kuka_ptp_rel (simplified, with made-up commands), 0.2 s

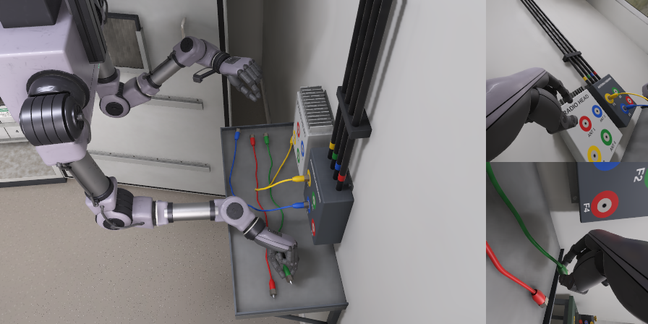R joints 3 0 83 -55 -44 15, 530 -389 54, 13 -71 -69, 98 0 18, 2, tips 13 34 124, 21 59 125, 5 43 65, -12 41 57, -27 39 52. L joints -2 -6 130 60 -59 -49, 492 60 277, 58 -60 -55, -34 43 -83, 13, tips 15 -27 125, 22 -66 125, 5 -44 74, -11 -40 66, -27 -37 60. Torso joints 557. Base. Camera 380 -912 1211, 4 62 -79, 100 -9 -1

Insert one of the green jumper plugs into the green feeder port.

R: PTP_REL {A1 -3.37, A2 1.25, A3 11.29, A4 17.67, A5 3.20, A6 -18.98}
R: GRIP(0.0)
R: SET_thumb({thumb_x 0.2, thumb_y 1.1, thumb_z -0.7})
R: SET_index({index_x 0.0, index_y -1.3, index_z -0.4})
R: SET_middle({middle_x 0.0, middle_y 1.0, middle_z -0.4})
R: SET_little({little_x -0.2, little_y 0.7, little_z -1.0})
L: PTP_REL {A1 0.14, A2 0.05, A3 -0.09, A4 0.01, A5 0.03, A6 0.02}
L: GRIP(13.0)
